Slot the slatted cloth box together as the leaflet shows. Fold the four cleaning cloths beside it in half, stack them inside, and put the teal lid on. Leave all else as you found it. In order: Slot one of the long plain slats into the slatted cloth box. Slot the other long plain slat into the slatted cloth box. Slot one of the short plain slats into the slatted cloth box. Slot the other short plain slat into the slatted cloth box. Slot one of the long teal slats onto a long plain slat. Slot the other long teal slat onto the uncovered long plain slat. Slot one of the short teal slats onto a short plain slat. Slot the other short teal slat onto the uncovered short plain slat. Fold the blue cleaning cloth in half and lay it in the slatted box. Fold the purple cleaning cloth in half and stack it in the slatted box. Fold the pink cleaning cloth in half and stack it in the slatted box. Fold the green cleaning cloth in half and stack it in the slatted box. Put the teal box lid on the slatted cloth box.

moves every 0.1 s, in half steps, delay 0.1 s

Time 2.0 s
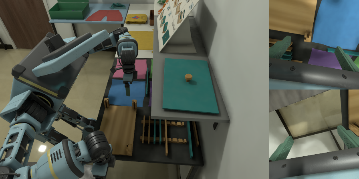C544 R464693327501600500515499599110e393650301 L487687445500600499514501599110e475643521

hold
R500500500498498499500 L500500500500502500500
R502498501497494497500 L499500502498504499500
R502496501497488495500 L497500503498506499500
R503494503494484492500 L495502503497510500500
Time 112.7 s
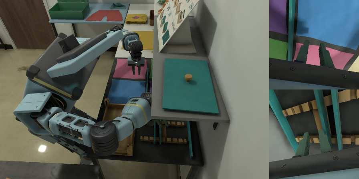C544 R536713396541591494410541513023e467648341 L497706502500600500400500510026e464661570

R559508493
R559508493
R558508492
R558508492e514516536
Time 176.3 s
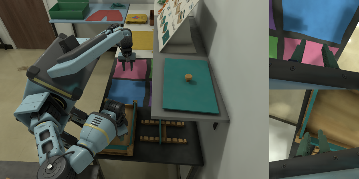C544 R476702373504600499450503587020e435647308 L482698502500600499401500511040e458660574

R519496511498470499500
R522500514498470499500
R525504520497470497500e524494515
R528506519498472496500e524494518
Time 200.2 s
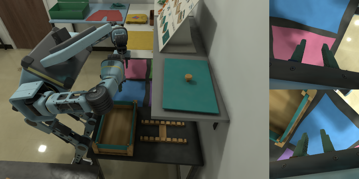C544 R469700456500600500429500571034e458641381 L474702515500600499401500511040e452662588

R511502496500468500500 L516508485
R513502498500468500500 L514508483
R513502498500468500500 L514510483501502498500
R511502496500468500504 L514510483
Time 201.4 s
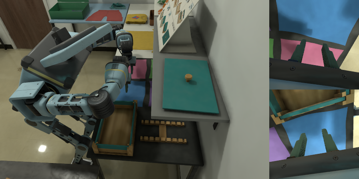C544 R476701454500600500401500514039e459646380 L483707505500600500401500512040e461665578

hold
L500500500
L500502500
R500506497 L500506500
R498514496 L500512500
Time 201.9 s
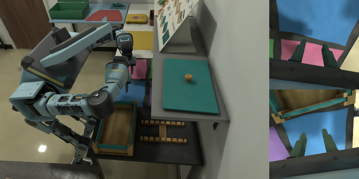C544 R476701454500600500401500512039e459646380 L483708505500600500401500512040e461665578

R498526490 L500520500
R498534490 L499528502
R499542489 L499534502
R499546489e501522490 L499538502
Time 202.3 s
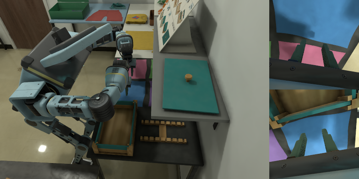C544 R476708452500600500401500512039e459649378 L483713505500600500401500512040e461667579

R498548493e501520493 L499540502e497510500
R500548497e501520496 L499538502
R500544500 L500534500500500500500
R500540500 L499532502
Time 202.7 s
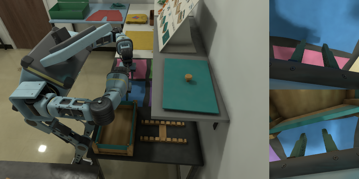C544 R476718451500600500401500512039e460653377 L482721505500600500401500512040e460669579

R500530500 L499524502
R500518500 L500516500
R500510500
hold
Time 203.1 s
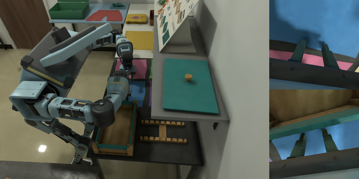C544 R476724451500600500401500512039e460657377 L482726505500600500401500512040e460672579

R500500500502500501500
hold
L500500500
R500502500 L500502500
R500504500 L500506500
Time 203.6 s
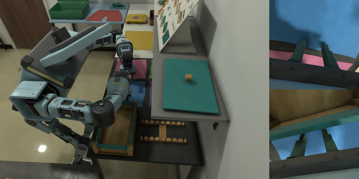C544 R476724451500600500401500512039e460658377 L482726505500600500401500512040e460672579

R500506500 L500506500
R500506500 L500506500
R500506500 L500506500
R500506500 L500506500
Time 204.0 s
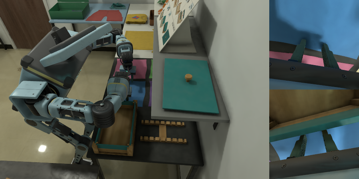C544 R476725451500600500401500512039e460659377 L482727505500600500401500512040e459673579

R500506500 L500504500
R500508500 L500506500500500500497
R500508500 L500506500499500502490
R500506500
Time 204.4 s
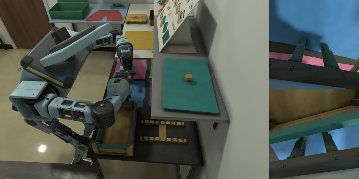C544 R475727451500600500401500512039e460660377 L482728505500600500401500512032e459673579

R500506500 L502506501500500500509
hold
hold
R500508500
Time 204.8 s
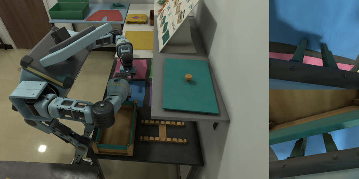C544 R476727451500600500401500512039e460660377 L482728505500600500401500512039e459673579

R500506500
hold
hold
R500506500500500500496 L499506502500500500495
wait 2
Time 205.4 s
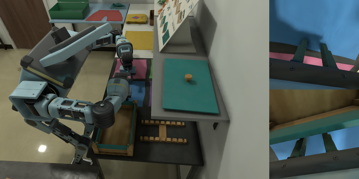C544 R475727451500600500401500512036e460660377 L482728505500600500401500512035e459673579

hold
R500506500500502500494 L502506501502500501495
hold
L500506500500500500500
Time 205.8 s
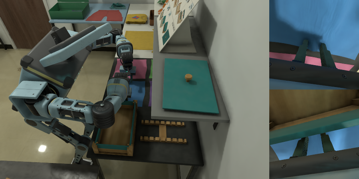C544 R475727451500600500401500513030e460660377 L482728505500600500401500512030e459673579

hold
R500506500502500501494 L502506501500500500494
hold
hold
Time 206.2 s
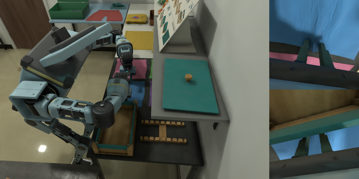C544 R475727451500600501401500513025e460660377 L482728505500600500401500512025e459673579

R501506498499500502500
R501506498499500502495 L500506500500500500495
hold
R498506499500500500500
hold
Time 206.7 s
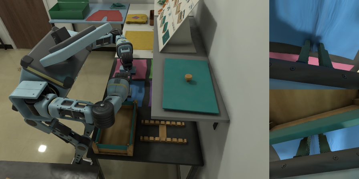C544 R476727451500600500401500513020e460660377 L482728505500600500401500512021e459673579

R500506500500500500494 L500504500500500500494
L500506500
hold
hold
R500506500499500502495 L502506501499500502495
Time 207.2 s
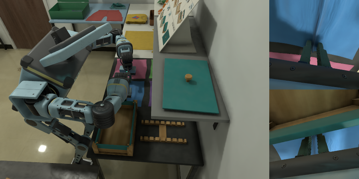C544 R476727451500600500401500513015e460660377 L482728505500600500401500512015e459673579

hold
hold
hold
R500506500502500501496 L502506501500500500497
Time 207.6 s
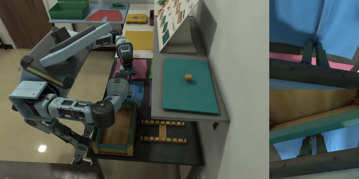C544 R476727451500600500401500513011e460660378 L482728505500600499401500512011e459673579

L502506501500500500497
R498508499500500500500
hold
R500506500 L499506502502500501495
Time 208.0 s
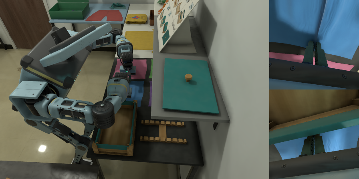C544 R476727451500600500401500512004e460660377 L482728505500600499401500512006e459673579

R500506500500500500495
L499506502
hold
L499506502500500500500
hold
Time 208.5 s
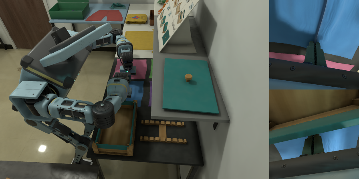C544 R476727451500600500401500512002e460660377 L482728505500600500401500512003e459673579

hold
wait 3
R501498498 L499500502
R501490498 L499490502500500500500
R500478500498500499500 L500478500500500497500
